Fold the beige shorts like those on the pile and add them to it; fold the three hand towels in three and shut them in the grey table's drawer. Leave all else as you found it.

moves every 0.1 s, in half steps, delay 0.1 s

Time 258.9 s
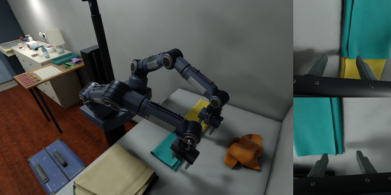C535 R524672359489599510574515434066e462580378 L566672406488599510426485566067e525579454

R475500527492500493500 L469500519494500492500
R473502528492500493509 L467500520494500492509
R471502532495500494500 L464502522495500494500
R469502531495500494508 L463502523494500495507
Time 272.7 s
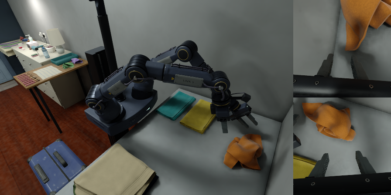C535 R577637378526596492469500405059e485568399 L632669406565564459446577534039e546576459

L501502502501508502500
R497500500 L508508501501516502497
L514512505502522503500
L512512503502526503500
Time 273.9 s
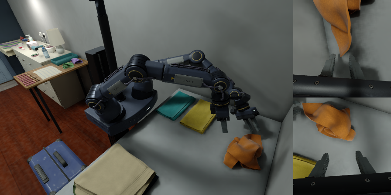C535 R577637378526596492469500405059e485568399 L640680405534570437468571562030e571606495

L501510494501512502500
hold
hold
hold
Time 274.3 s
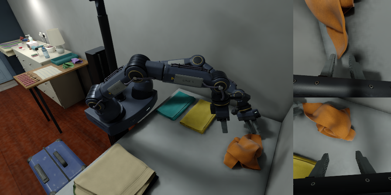C535 R577637378526596492469500405059e485568399 L640682404530571436470571564030e572611494

hold
hold
L496496498
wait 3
L500502493
L501504484
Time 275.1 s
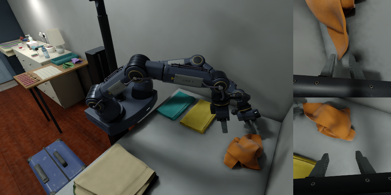C535 R577637378526596492469500405059e485568399 L640682404530571436470571564030e572611494

L502504479
L503500478
L503498475
L503498475
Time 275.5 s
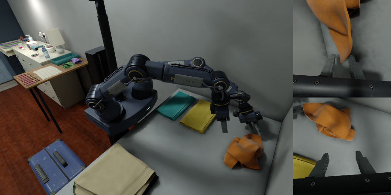C535 R577636378526596492469500405059e485568399 L641683400530571436470571564030e571613490

L503498478
L502498483
hold
hold
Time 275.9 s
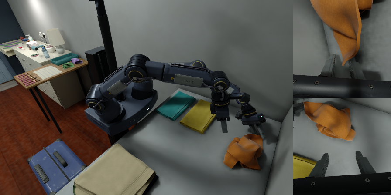C535 R577637378526596492469500405059e485568399 L643683396530571436470571564030e571616484

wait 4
L498498501
hold
hold
hold
L498500501500500500492
L498500501500500500484
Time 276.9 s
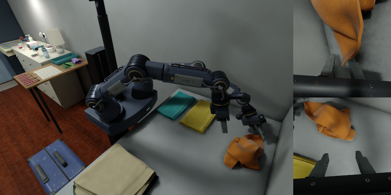C535 R577636378526596492469500405059e485568399 L643683395529571436470571564030e570617484

L498502501
L498502501499500498478
L497502500
L497500502500500500495
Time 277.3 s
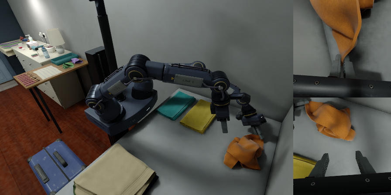C535 R577637378526596492469500405059e485568399 L643684396530570435470571564006e571617484

L497500502
hold
hold
L497498500
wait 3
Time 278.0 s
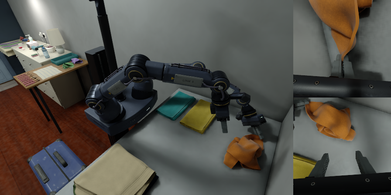C535 R577637378526596492469500405059e485568399 L643684396529571436470571564003e570618484

R497502502494494499500 L497496502502498499500
R497504502489488498497 L495492504502496499500
R496506505485484496500 L495490504499494498500
R498508504482482496500 L496488505499494498500
R498508504480482497500 L496486505500494500500
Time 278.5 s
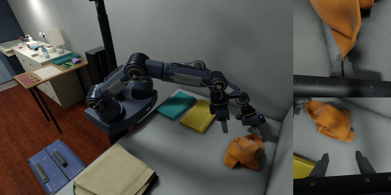C535 R577638379529595486478492403057e484566401 L643683396532570437469571563003e571615485

R498510504480480497500 L495486504500494500500
R498510507479478496500 L494484505499492498500
R496512505476478495496 L494484505499492498500
R496514505476476495500 L492482506500492500500
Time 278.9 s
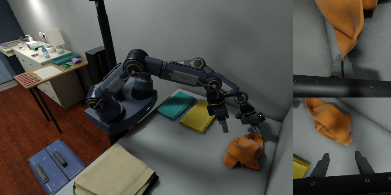C535 R577641380534591476493477403052e483563404 L642681397536570438466571561003e570609487

R499514506476476495500 L492482506500492500500
R499516506475474497500 L492478506499492498500
R498516507475474497495 L489478506498492501500
R498518507474474495500 L489476506498490501500
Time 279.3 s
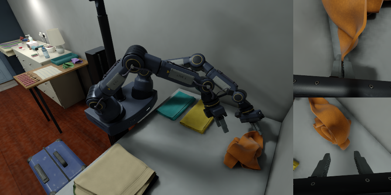C535 R578644381541586468507462408052e482561408 L642678399539570440463572559003e570604487

R499520506474474495500 L489476506500490500500
R499520506475474497500 L489476508500488500500
R499520506474474495496 L489474508500484500500
R498522507475474494500 L489472508500480500500
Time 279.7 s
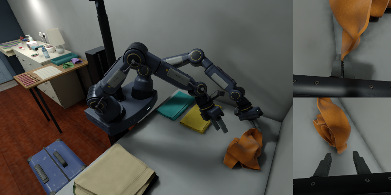C535 R578648382550578461523445420047e483560415 L640673400543570442458572556003e568596486

R499524508474474495500 L487472510500480500500
R499524506475476497500 L486472511500482500500
R499526508475476497497 L486470511500484500500
R498526507476476495500 L484468509500484500500
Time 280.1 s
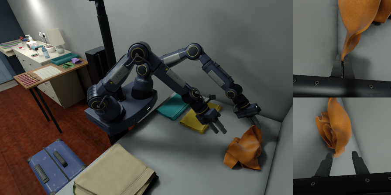C535 R579654384560568458535431437043e487563429 L638668402550569449451572549003e562584480

R498524507476476495500 L484470509500484500500
R499518506479478496500 L484472509500484500500
R501516504481482494500 L485474506502486499500
R500508503488488497500 L490480503502490499500
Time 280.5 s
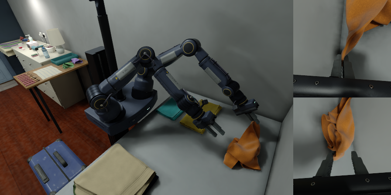C535 R579660385570559459543420458040e494586461 L635661405556569455445572543003e552573472

R498502501494496499497 Le501500502
R499498498499500498500
Le515508516
hold
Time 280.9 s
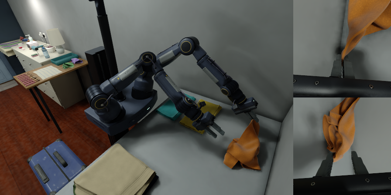C535 R579661385572556459543418463038e494589463 L634660405558569457444572542003e552573472

R496502501497498500500 L496494501498498501500e507504512
R497512502492490499500 L490484503498494501500e494492502
R498514504488488497500 L489480506500492500500e489486498
Le499494506
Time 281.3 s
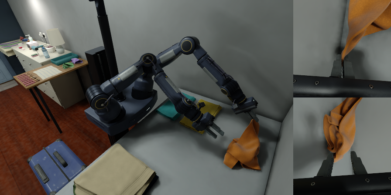C535 R579662386573555460544417466037e494593465 L634659405558569458443572540003e552572474

R497500500497498500500 Le513508518
L497498500e519512526
R497498500 Le522514529
Le523516530
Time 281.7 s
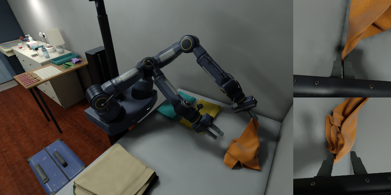C535 R579663386575553460544415471037e495598468 L633657406559570460443572539003e553572477

L496498501e524520532
Le525524533
Le527528535
Le527530532
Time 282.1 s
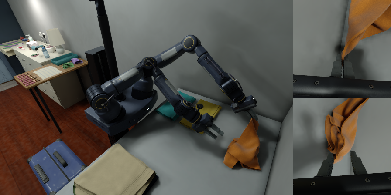C535 R579663386575553460544415471037e494598468 L633657406559570460443572539003e559577485

R497500500 Le526532531
R497506502494494499500 L494490502499496498500e514518522
R497512502490488497500 L491482504499492498500e503502510
R497510502490490497500 L490484503500492500500e500498503
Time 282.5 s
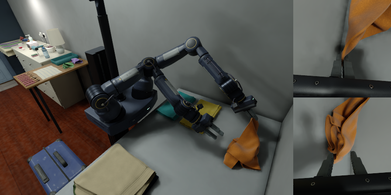C535 R579663386576552461545415473037e495600468 L633657406560569460442572539003e562580490

hold
L497498500
hold
hold
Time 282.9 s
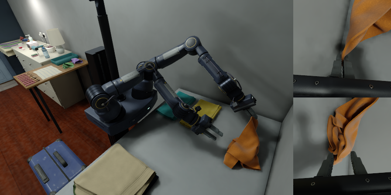C535 R579665386578550462545413478037e495606471 L632655406561569462441572537003e562580491

hold
hold
R496496498
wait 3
L490486500
L484474502500500503500
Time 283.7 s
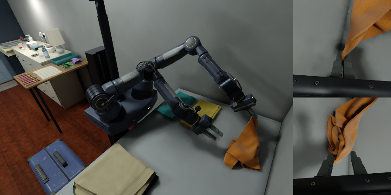C535 R579665386578550462545413478037e495606470 L632655406561569462441572537003e562580491

L480464503501498504500
L478462504504498505500
L476458501502498503500
L476456501501496504500e494486512
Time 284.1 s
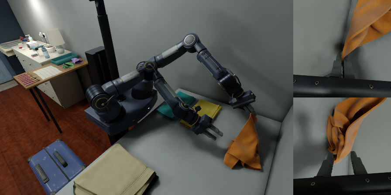C535 R579665386578550462545413478037e495606470 L628648407560571463439570537003e559574493

L477456503501496504500e495488514
L479460506504498505500
L481464502502498503500
L483470500502498503500
